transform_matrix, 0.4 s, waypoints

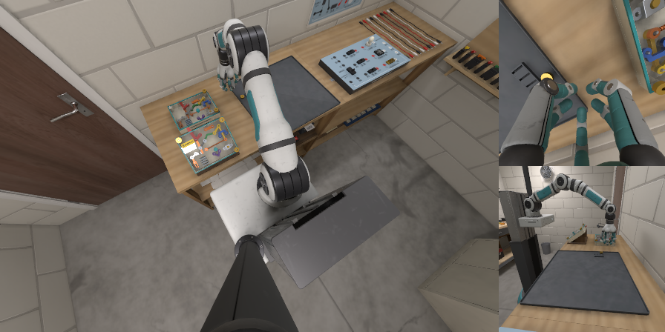R 732 -144 83, 0 0 -100, 100 8 0, 33, tips 0 -25 146, 24 -8 147, 14 19 147, -14 20 146, -23 -8 147. Base. Camera -8 157 825, 31 -19 -93, -51 -86 0
matrix: -0.081 0.997 -0.001 0.732 0.997 0.081 0.004 -0.144 0.004 0.000 -1.000 0.083; gripper: 0.033; thumb: 0.000 -0.025 0.146; index: 0.024 -0.008 0.147; middle: 0.014 0.019 0.147; ring: -0.014 0.020 0.146; little: -0.023 -0.008 0.147
base: 0.000 0.000 0.000

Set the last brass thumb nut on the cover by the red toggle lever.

matrix: -0.674 0.738 0.000 0.716 0.738 0.674 0.004 -0.176 0.003 0.003 -1.000 0.077; gripper: 0.034; middle: 0.015 0.020 0.147; ring: -0.015 0.020 0.147; little: -0.024 -0.008 0.147
